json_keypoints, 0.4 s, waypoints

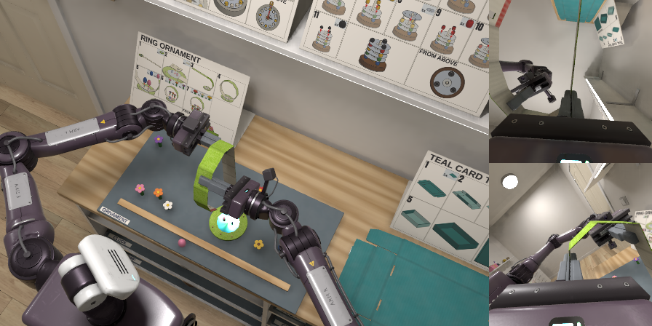R 421 -11 1272, 0 100 0, 85 0 -53, 1. L 538 1 1240, -1 -100 -1, 100 -1 0, 0. Base. Camera -43 -370 2398, 43 23 -87, 46 -89 -1
{"right": {"points": [420.4, -130.7, 1272.0, 412.1, -10.7, 1277.4, 429.6, -10.8, 1266.5]}, "left": {"points": [539.2, 121.3, 1241.1, 548.5, 1.3, 1239.7, 528.1, 1.4, 1239.7]}, "base": [0.0, 0.0, 0.000]}

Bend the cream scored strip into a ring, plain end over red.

{"right": {"points": [417.9, -130.2, 1306.6, 413.2, -10.3, 1316.6, 423.6, -10.1, 1298.9]}, "left": {"points": [538.9, 121.4, 1240.3, 548.4, 1.3, 1240.0, 528.4, 1.4, 1239.9]}}
